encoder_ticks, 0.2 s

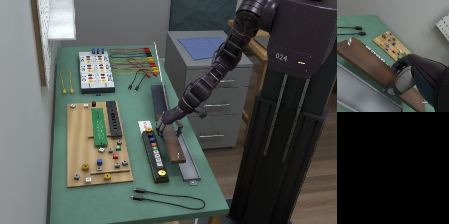R joints -36 21 7 126 -10 -68 59, 262 -318 83, 0 -1 -100, 70 -71 1, 44, tips 11 9 104, 17 66 105, 3 66 106, -11 67 102, -24 61 92. Torso joints 776. Base. Camera 1223 226 896, -73 -42 -54, -54 84 7
1638,2291,2124,3480,1929,1272,2715,44,11,9,104,17,66,105,3,66,106,-11,67,102,-24,61,92,776,0,0,2048

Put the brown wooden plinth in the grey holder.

1610,2239,2078,3473,1856,1307,2730,29,13,40,97,17,49,102,3,57,103,-10,62,102,-24,61,92,775,0,0,2048
